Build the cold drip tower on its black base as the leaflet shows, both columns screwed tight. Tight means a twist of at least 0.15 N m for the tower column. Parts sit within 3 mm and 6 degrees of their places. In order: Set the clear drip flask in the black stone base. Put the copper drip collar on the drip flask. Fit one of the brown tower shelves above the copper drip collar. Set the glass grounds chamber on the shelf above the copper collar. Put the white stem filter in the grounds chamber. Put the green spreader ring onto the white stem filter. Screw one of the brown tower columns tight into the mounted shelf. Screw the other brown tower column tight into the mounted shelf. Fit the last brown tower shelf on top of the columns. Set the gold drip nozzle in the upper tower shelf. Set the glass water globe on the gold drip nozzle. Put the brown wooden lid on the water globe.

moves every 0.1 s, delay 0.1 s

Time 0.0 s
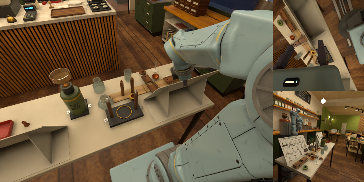C548 R550599346535591520508519402072e537519262

hold
B500496500
B500487500
B500474500
B500461500
B500451501
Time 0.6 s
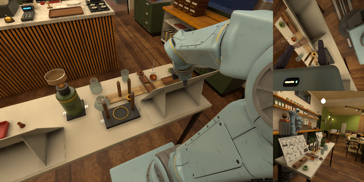C548 R550598346536591520508519402072e536519261

B500445501
B500441501
B500441500
B500443500
B500449501
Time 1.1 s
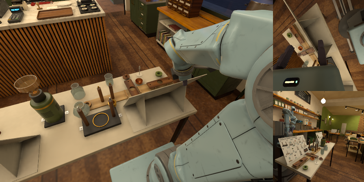C548 R550599346535591520508519402072e534519260

B500456501
B500466500
B500479500
B500492500
hold
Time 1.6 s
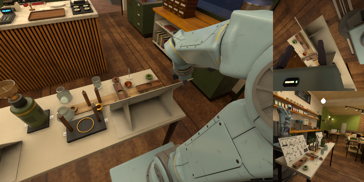C548 R550599346535591520508519402072e537519261

hold
hold
hold
hold
R491493501499512500500
R481488503498524500500
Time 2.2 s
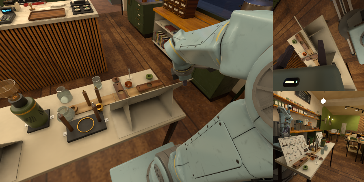C548 R550598346536591519505519402072e537519262

R466498508498529500500
R456510510498531500500
R449516512497533500500
R448516511497534501500
R448516511498533501500
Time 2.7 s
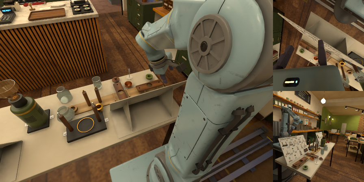C548 R528600351539592493450515415072e528519280

R448516511498533501500
R447516512497533501500
R447516512497533501500
R447516512498534501500
R447515512498534501500
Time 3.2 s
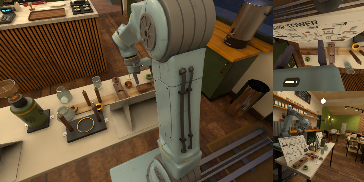C548 R499609357525592469409511460072e515525304

R447515513498533501500
R446516514499533502500
R446516515500534502500
R447516515500533502500
R447516515500533502500
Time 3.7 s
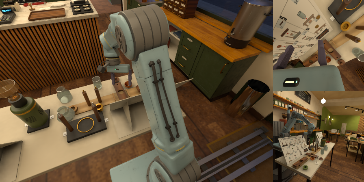C548 R470618364499591458403509522072e502534319

R447516516501534503500
R447515516502534503500
R448515516502533502493
R446515518502533502500
R447515518502533502500
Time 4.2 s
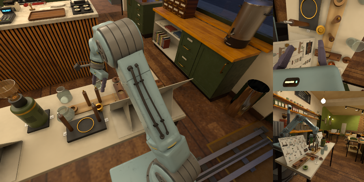C548 R440627372472591468434506575066e488543324

R448515518503534502500
R448515518503534502500
R449515519503534503500
R449515519503534503500
R450515519503534502500
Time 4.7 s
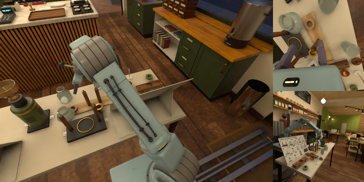C548 R411635382457590494492503600065e472553321

R453514518503532502500
R462511515503525502500
R473507511502518501500
R487502507502510501500
hold
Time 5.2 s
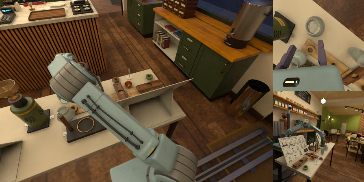C548 R391642389457589516538501592065e454568316

R501498502
hold
hold
hold
R495506506
R490514511
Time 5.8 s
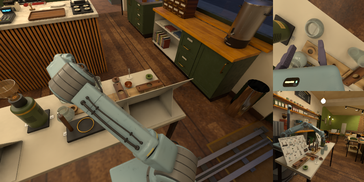C548 R390642390457588518539500592065e453569315

R488520513
R487520511
R487520507
R489519503
R491516501
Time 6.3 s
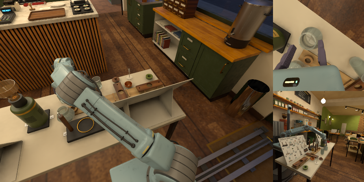C548 R383652395457589518539500592065e450581321

R494511500
R497506500
hold
R500500500
R500499500500500500460
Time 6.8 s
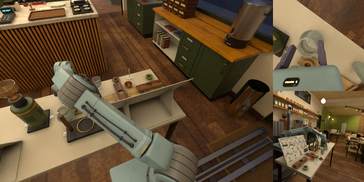C548 R381656395457588518539500592065e448586322

R500500500500500500460
R500500500500500500460
R500500500500500500460
R500500500500500500490
R500500500500500500490
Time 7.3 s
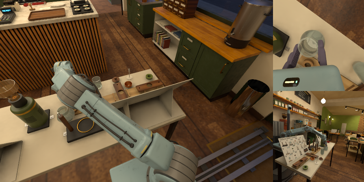C548 R381656395457588518539500592048e448586322

R500500500500500500490
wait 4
R500487500
R500473500
R502459497500499500500
R505453494500496500500
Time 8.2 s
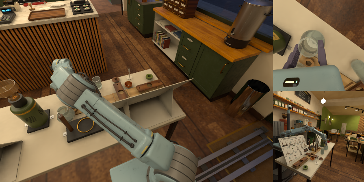C548 R381651395457588518539500592048e449584322

R513456483500491500500e511464486
R521463472500486500500
R526469465500483500500
R528473464499481500500
R529473462499480500500
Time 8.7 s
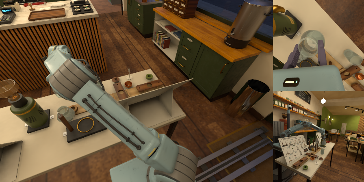C548 R390629384454588510520499598048e457563314

R530473462499481500500
R529473462499481500500
R529474463499481500500
R529474463499480500500
R530475462500480500500
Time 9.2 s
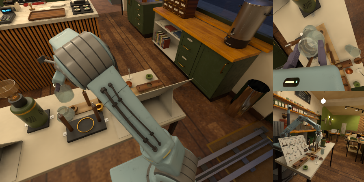C548 R405615364454588493484500599048e474542305

R531483461500480500500
R531496461499480500500
R524518470499484499500
R515538482500490499500
R507550491500495500500
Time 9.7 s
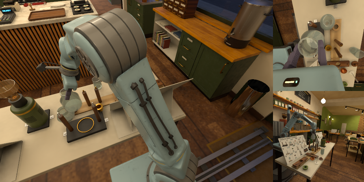C548 R421611344459588477451499587048e488531299

R504552497499498500500
R502550500
R500547500
R501537500
R501527499
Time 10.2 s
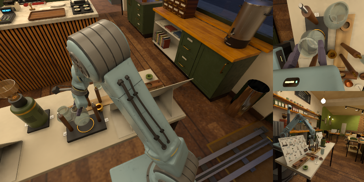C548 R423638342460588475447500585048e480539307

R501513500
hold
hold
hold
hold
hold
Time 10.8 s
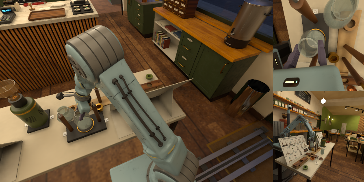C548 R423646342460588475447500585048e477542310

hold
R499499499
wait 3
R501500500
R501502501
R501504501
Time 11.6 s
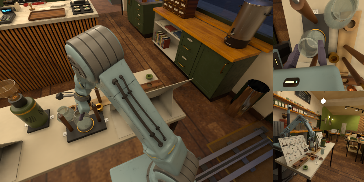C548 R423646342460588475447500585048e477542310

R501505501
R501506500
R501506500
R500505500
R500504500e495503499
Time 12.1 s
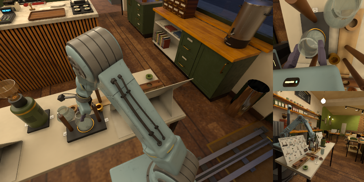C548 R423649342460588475447500585048e476543311

R500505500
R500505500
R501505501
R500504500
R500500500
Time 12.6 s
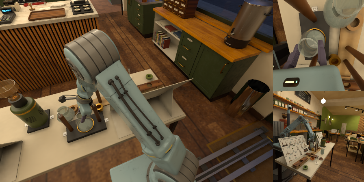C548 R423651342460588475447500585048e474545312

hold
hold
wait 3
R500500500500500500512
hold
hold
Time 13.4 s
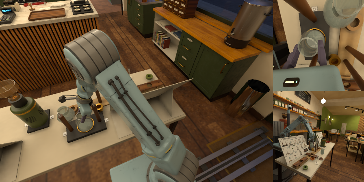C548 R423651342460588475447500585052e474545312

hold
hold
hold
R501490503
R503479507
R506466508501501500500
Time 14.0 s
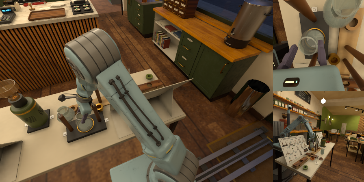C548 R423648343460588475447500585060e475544311

R507456507500502500500
R505450503500504500500
R503449504500507500500
R506452509500510500500
R512461518500512500500
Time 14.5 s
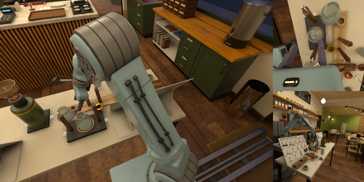C548 R426623346458588479454500589060e485534303

R520484528500512500500
R527507535500510500500
R530520539500509500500
R530523538500509500500
R529523538500508500500
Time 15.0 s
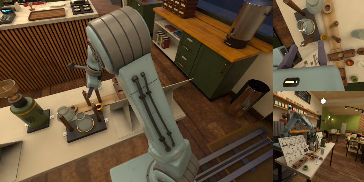C548 R439622363455588487473500596060e491532306

R530524538500508500500
R530523537500508501500
R530523537501509501500
R529523538501509500500
R529523537500508500511
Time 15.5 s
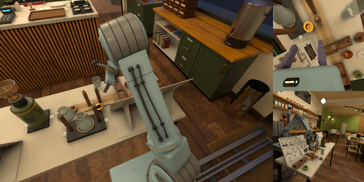C548 R456635384452588495489499599060e491540321

R529523537500508500500e501521529
R529523537500508500500
R529523537500508500500
R530523538500509500500
R529523537501509500500
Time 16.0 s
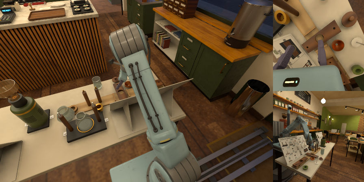C548 R472647404452588502504500600071e493551337

R529523537501508500500
R530522536500508500500
R528521534500508500500
R522517527501506500500
R515512520501504500500
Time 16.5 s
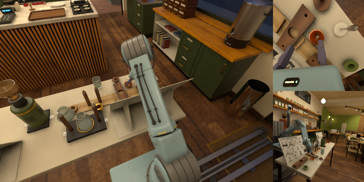C548 R488659424453588509519500598071e500566353

R507506510
R502502503500501500500
hold
hold
R496511499
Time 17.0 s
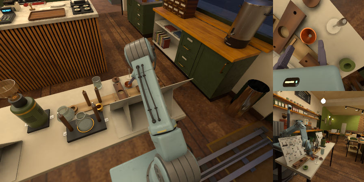C548 R491661428453588511522500598071e502570356

R492521499
R489525499
R489522499
R491517499
R493513499
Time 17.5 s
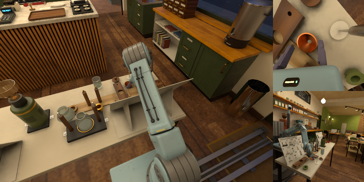C548 R486672427453588511522500598071e499576359

R495509499
R495509499501501500460
R496508500502501499460
R496508500503501499460
R496507502504502499460
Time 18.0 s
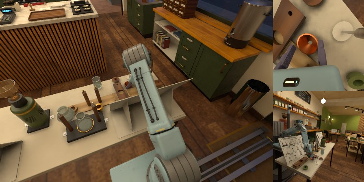C548 R485673427453588508521502598059e499578360

R499501501502501500460
R500501501501501500490
R500501500501501500490
R500501500501500499490
hold
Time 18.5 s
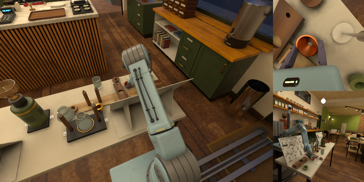C548 R484674427453588511522500597054e499578359

hold
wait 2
R500487500501499500500
R500471499501497500500
R497456495500494500500
R493453490499491500500
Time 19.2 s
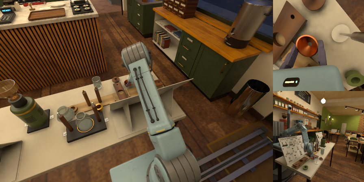C548 R484668427453588510520499598054e499574357

R483460477499490500500
R474470465500490500500
R469476459500490500500e484471470
R470479458499491500500
R469481457499491500500
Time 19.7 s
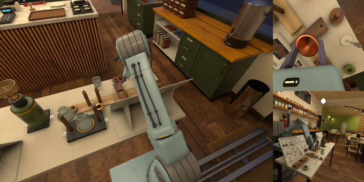C548 R474649413452588502502499600054e495558345

R468480456500490500500
R468480458500490500500
R469480458499490500500
R469480458499490500500
R469480457500490499500
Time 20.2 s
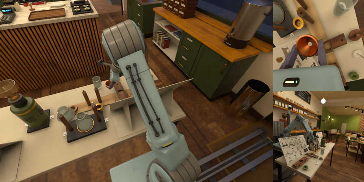C548 R457638389452588493484499599054e490545328

R469480457500491499500
R470480459499491500500
R469481459499490500500
R469481458500490500500
R469480457500491500500
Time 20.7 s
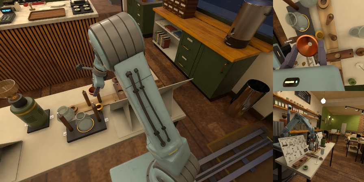C548 R440627366455588484467500594054e488536312

R470482458500490500500
R472496461500488500500
R475513466499488500500
R485532479499489500500
R495544492500490500500
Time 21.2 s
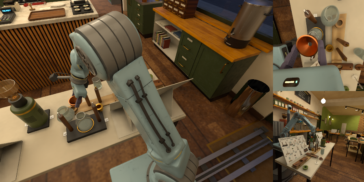C548 R424623344459588476448500586054e485534302

R500541500500494500500
R501530500500497500500
R501514500
R501504501
hold
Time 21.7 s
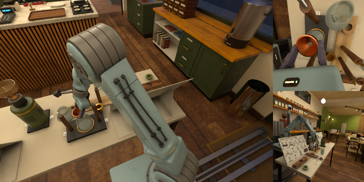C548 R423641342462588471439500580054e478541309

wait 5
R500501500
R501504500
R501506500
R500505500
R500505500
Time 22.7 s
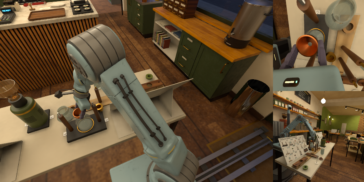C548 R423643342462588471440500580054e478541310

R500506500
R500506500
R500505500
R501505500
R501506500
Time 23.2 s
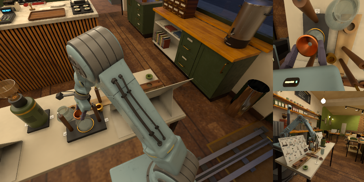C548 R423646343462588471439500580054e476543311

R500506500e495503500
hold
R500500500
hold
hold
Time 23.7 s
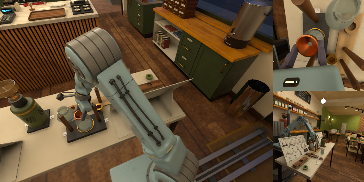C548 R423647342462588471440500580054e475544311

R500500500
hold
hold
R500500500500500500512
hold
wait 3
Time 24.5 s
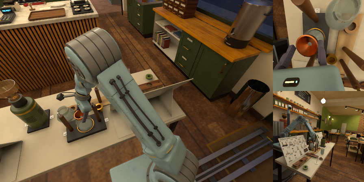C548 R423647342462588471440500580066e475544311

hold
R501491504
R503479507
R505466508501497500500
R506457506502494499500
R506452504503488497500
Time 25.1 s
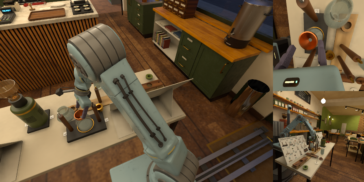C548 R424638345463588471438500579066e479540309

R505454505504483495500
R511469516507478495500
R518488529508475496500
R523507537508476497500
R524521539507480498500
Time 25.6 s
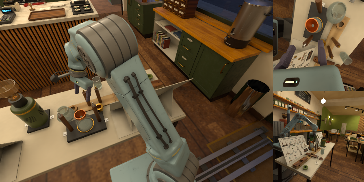C548 R430619352479593471415498553066e484537308

R524526540507482499500
R524526540507482499505
R524525540508481499500
R524525540508482499500
R524525540507482499500
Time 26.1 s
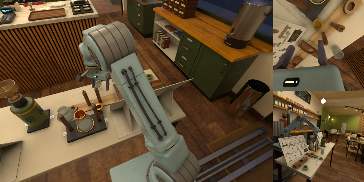C548 R443632374492597479402496518072e484545322

R523525540507482499500
R523525540508482498500
R523526538508482499500
R520531534508481500500
R515535527508482500500
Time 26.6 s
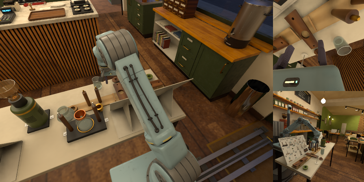C548 R456646396500600491402498483071e486555336

R508531515506486500500
R503524506504490501500
R500513501503495501500
R500505500
hold
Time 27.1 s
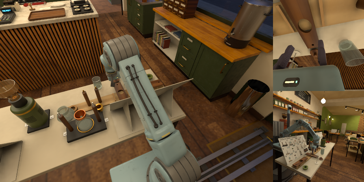C548 R461660404500600500408500460071e487561343

R500500500500500500500
R500502500
R501511500
R501522501
R502528501
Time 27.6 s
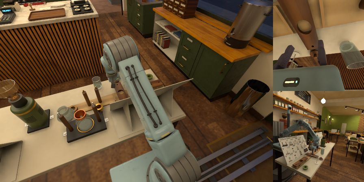C548 R461664404500600500408500460071e486562344

R502526501
R502520501
R502514501
R501507500
hold
